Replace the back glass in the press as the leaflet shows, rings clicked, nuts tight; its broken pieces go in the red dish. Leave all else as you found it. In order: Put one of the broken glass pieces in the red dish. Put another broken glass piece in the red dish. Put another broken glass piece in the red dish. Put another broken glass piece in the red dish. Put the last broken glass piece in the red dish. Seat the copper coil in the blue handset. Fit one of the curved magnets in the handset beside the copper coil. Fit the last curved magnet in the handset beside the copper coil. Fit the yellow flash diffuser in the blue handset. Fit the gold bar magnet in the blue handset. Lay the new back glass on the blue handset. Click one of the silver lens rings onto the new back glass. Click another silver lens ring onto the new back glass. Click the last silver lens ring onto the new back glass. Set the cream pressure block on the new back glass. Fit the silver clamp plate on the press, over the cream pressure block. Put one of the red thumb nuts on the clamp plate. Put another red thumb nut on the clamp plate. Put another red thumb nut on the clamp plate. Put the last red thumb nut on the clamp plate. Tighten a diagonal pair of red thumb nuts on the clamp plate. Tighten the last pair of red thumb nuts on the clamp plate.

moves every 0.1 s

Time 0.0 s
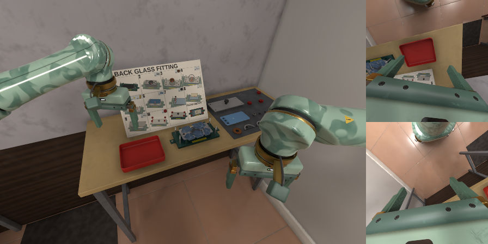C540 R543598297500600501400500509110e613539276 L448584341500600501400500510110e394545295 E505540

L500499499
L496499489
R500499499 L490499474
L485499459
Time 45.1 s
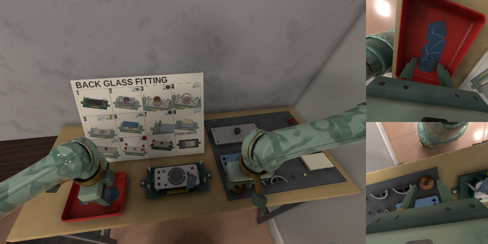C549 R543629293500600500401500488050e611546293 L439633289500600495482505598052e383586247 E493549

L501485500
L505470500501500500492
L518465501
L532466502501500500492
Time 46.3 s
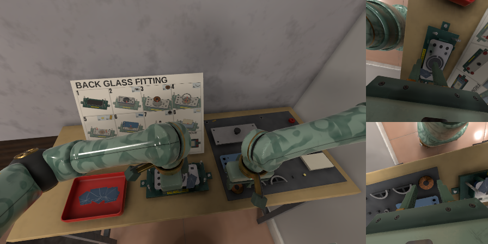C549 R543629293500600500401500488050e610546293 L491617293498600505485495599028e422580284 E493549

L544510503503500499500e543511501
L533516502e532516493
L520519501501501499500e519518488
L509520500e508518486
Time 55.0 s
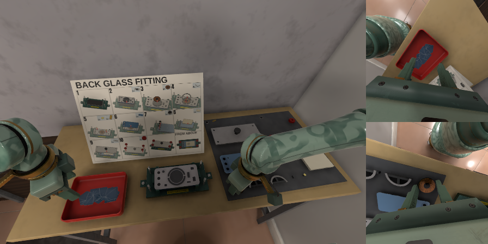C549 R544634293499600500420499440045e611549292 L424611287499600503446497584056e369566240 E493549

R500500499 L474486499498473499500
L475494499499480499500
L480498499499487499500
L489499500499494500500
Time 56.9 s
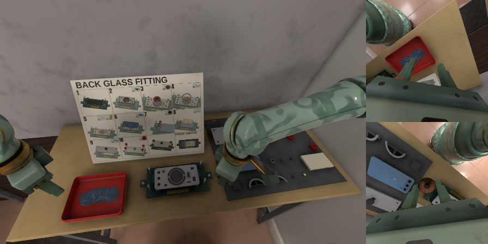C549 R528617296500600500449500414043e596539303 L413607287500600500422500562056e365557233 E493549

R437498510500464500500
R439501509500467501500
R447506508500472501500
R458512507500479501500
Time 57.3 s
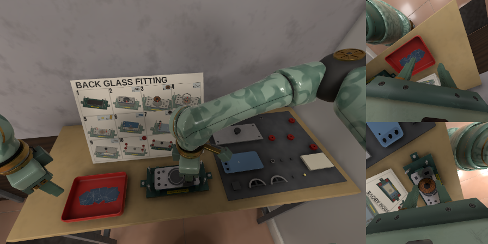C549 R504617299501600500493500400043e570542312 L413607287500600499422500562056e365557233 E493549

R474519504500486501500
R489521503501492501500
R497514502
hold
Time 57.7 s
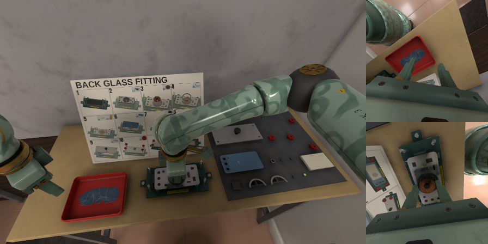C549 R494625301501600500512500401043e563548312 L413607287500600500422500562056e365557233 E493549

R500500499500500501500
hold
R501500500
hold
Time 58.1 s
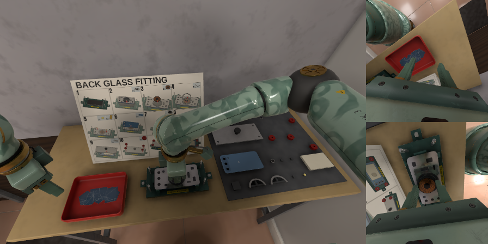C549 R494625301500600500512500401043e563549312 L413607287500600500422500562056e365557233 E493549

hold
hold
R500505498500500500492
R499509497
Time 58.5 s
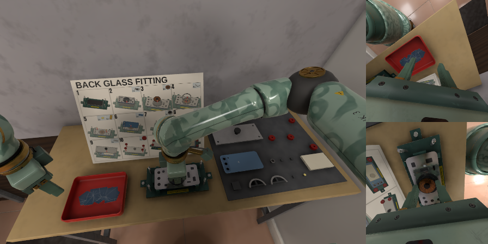C549 R494627300500600499512499401043e563549312 L413607287500600500422500562056e365557233 E493549

R499508498500500500492
R500505500
hold
R501501500501500500510
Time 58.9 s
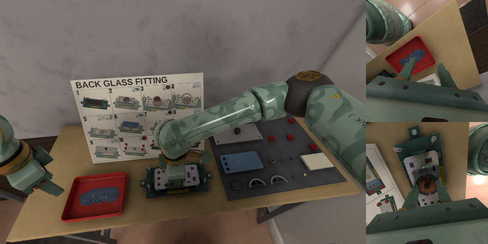C549 R493629300500600500512500401043e562551311 L413607287500600500422500562056e365557233 E493549

R501500499501500500506
R500499499500500500500
hold
R500500500
hold
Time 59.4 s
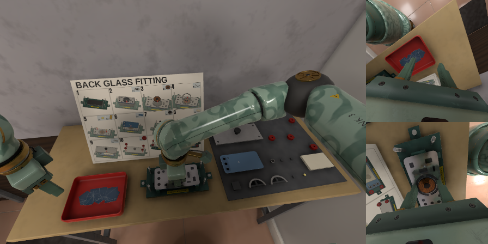C549 R494629300500600500512500401049e563551311 L413607287500600500422500562056e365557233 E493549

hold
hold
R500498500
R500496500
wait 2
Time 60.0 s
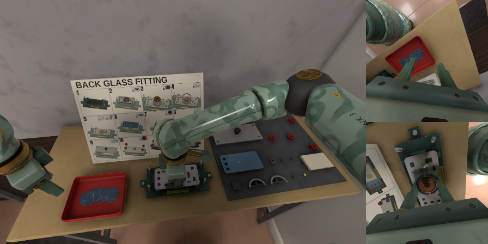C549 R493628300500600500512500401049e563551311 L413607287500600500422500562056e365557233 E493549

R500499499500500500460
R500499499500500500460
R500500500500500500460
R501500500
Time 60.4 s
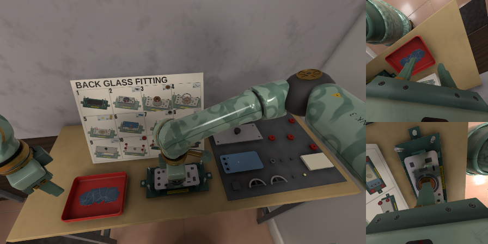C549 R493628300500600500512500401000e562551311 L413607287500600500422500562056e365557233 E493549

hold
R500502500
R499505500
R499504498
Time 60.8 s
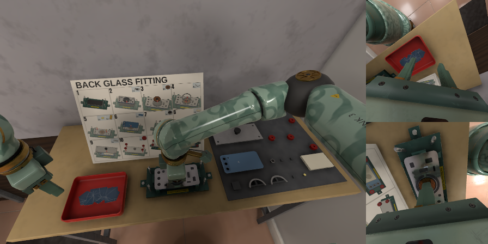C549 R493629300500600500512500401000e562551311 L413607287500600500422500562056e365557233 E493549

R500503497
hold
R501501500
hold
R501501501
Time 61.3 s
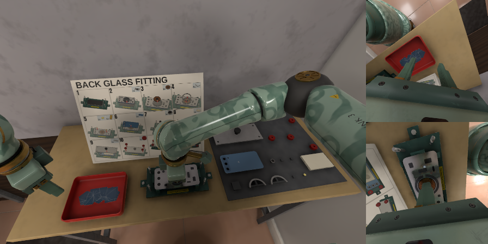C549 R493629300500600500512500401000e562551311 L413607287500600500422500562056e365557233 E493549

R500501501
R499501501
R498501500
R499501499
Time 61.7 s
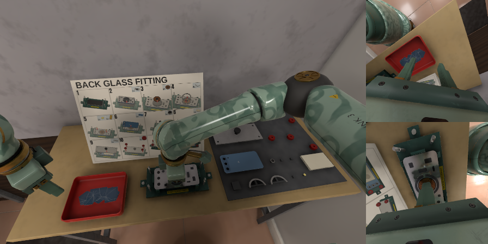C549 R493629300500600500512500401000e562551311 L413607287500600500422500562056e365557233 E493549

hold
R500501499
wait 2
R505486499500500500506
R513472499500500500510
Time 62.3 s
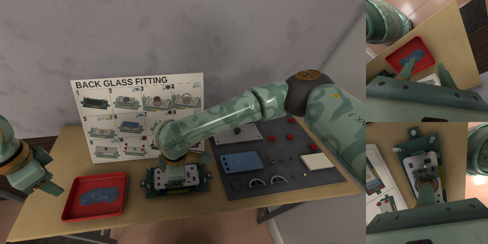C549 R494629300500600500512500401000e563550312 L413607287500600500422500562056e365557233 E493549

R532471499
R550479498499499500511
R561488498
R564497498500499500503
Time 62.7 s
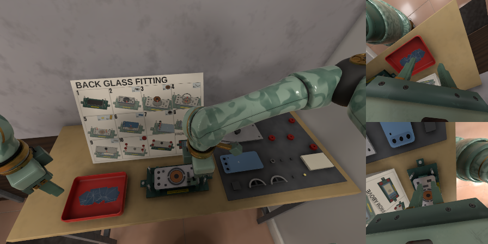C549 R510618300500600500513500401021e584542309 L413607287500600500422500562056e365557233 E493549

R565500498
R564500497
R564501497
R561504498500499500500
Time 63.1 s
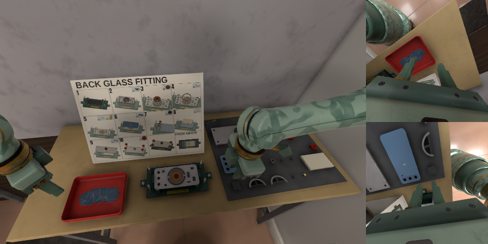C549 R542618299499600500513500401024e612542292 L413607287500600500422500562056e365557233 E493549

R551513499
R540521499
R524524499
R511522499
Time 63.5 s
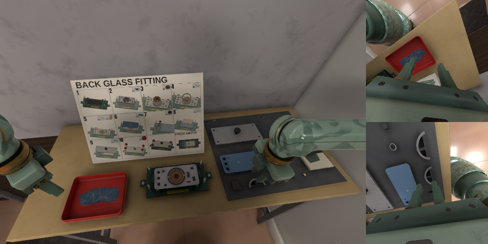C549 R559624299499600500514500401024e625545277 L413607287500600500422500562056e365557233 E493549

R504513500500500499500
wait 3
R500500500
hold
hold
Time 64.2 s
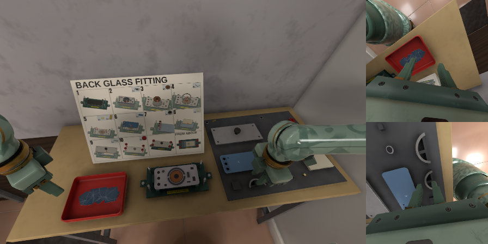C549 R561629299500600500515500401024e625546277 L413607287500600500422500562056e365557233 E493549

R501507501500499500492
R501513502
R500510502500499500496
R500506500
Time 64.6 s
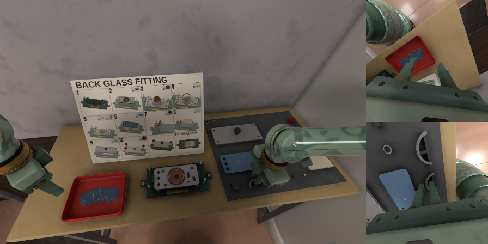C549 R561633299500600500516500401013e624548278 L413607287500600500422500562056e365557233 E493549

hold
R500500500
R500500500501500500496
hold
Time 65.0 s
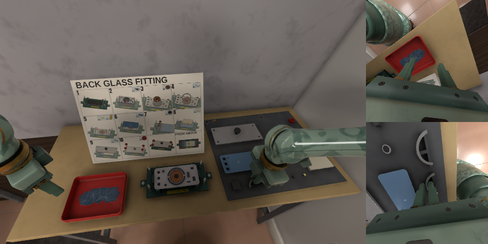C549 R561634299500600500516500401009e624548278 L413607287500600500422500562056e365557233 E493549

R500500500500500500500
hold
hold
hold
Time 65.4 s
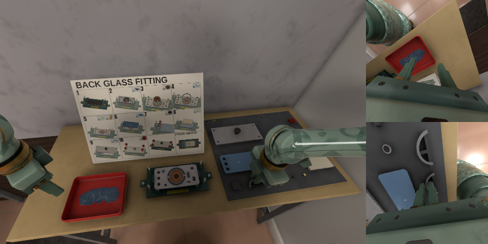C549 R561634300500600500516500401009e624548278 L413607287500600500422500562056e365557233 E493549

R500500499500500500497
hold
hold
R500500500
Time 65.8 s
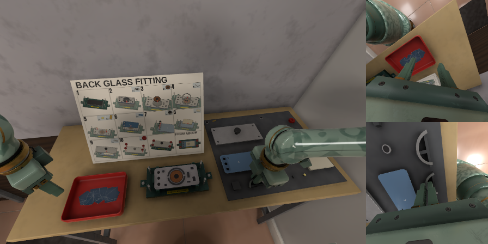C549 R561634299500600500516500401006e624548278 L413607287500600500422500562056e365557233 E493549

hold
hold
R498486500
R494472500
R481466501
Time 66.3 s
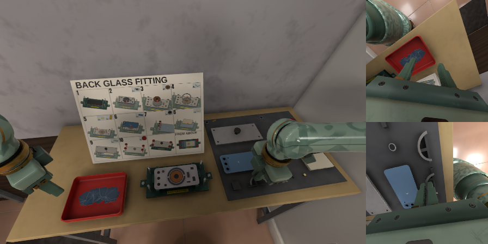C549 R559628299500600500516500401006e624546278 L413607287500600500422500562056e365557233 E493549

R466466503500501500500
R453477505
R446490506499501500500
R443497506499501500500e446496544
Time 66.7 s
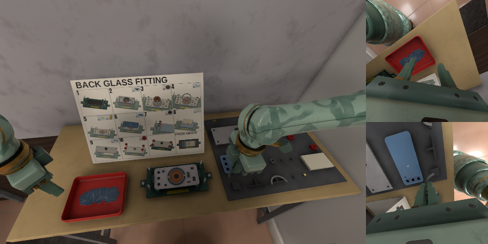C549 R540618301500600500514500401006e610543294 L413607287500600499422500562056e365557233 E493549

R443499506500502500500
R442499506
R442500506
R444501506500501501500
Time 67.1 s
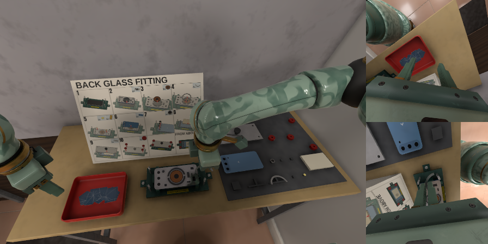C549 R512618304501600500513500401006e584542308 L413607287500600499422500562056e365557233 E493549

R448502506
R456507505501501501500
R466514504
R480519503
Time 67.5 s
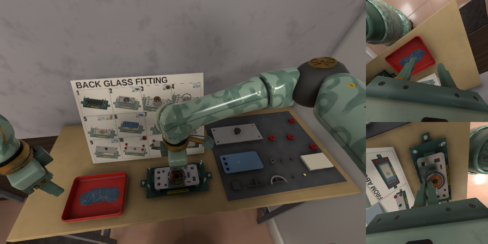C549 R494622306501600500511500401006e565545312 L413607287500600500422500562056e365557233 E493549

R492519501
R498512501
hold
hold
hold
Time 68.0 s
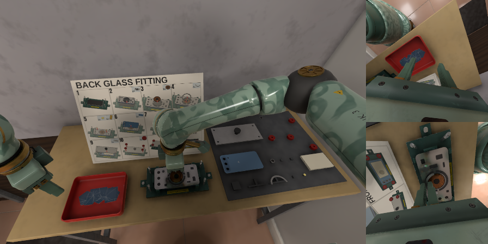C549 R493627306500600500511500401006e562549312 L413607287500600500422500562056e365557233 E493549

hold
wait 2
R500503499500501500497
R500506500
R500506500
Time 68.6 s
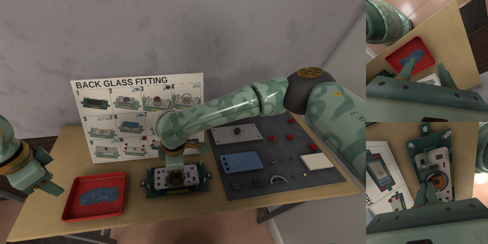C549 R492628307500600500510500401006e562550312 L413607287500600500422500562056e365557233 E493549

R500504500
hold
R501500499500500500510
R501500499500500500508
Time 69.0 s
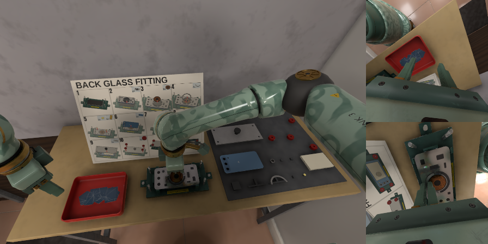C549 R493629306500600500510500401015e562551311 L413607287500600500422500562056e365557233 E493549

hold
R500500500
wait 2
R500497500
R500496500
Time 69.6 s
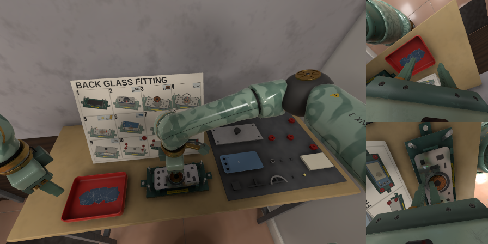C549 R493629307500600500510500401014e562550311 L413607287500600500422500562056e365557233 E493549

R500497499
hold
hold
R500499500500500500486
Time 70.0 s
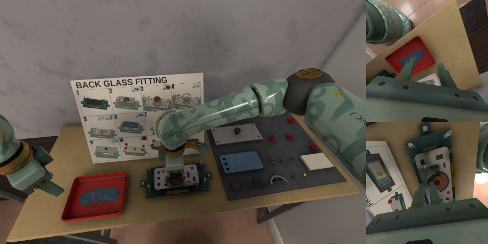C549 R493628306500600500510500401014e562550312 L413607287500600500422500562056e365557233 E493549

hold
hold
hold
R500501500
R500503500
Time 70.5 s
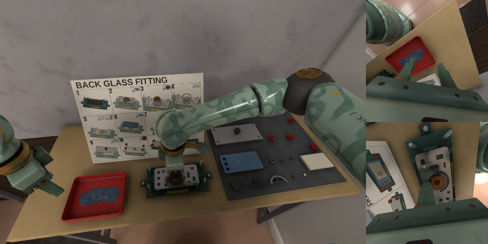C549 R492628307500600500510500401000e562550311 L413607287500600500422500562056e365557233 E493549

R500504500
R500503500
R500501500
R499501500
R499501499
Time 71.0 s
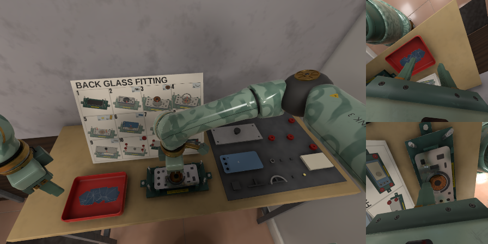C549 R492629307500600500510500401000e562551311 L413607287500600500422500562056e365557233 E493549

R499501498
R500501498
R501501498
R502501499
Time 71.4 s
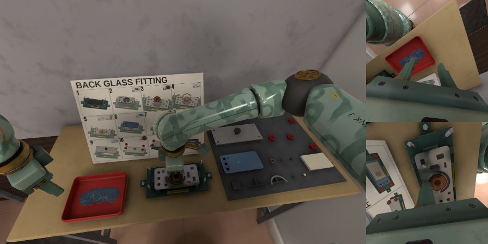C549 R492629307500600500510500401000e562551311 L413607287500600500422500562056e365557233 E493549

R502501500
hold
hold
R500501500
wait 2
R504487499
